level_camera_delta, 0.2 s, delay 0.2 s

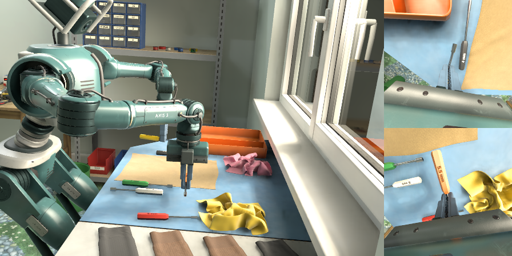R 9 441 965, 1 100 1, 100 -1 -1, 4. L -85 449 1391, 1 100 0, -25 0 -97, 4. Base. Camera 1242, 2 28 96, 100 -6 0

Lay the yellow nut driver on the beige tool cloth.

R490494504500501500496 L499500468500527500497 B500500500
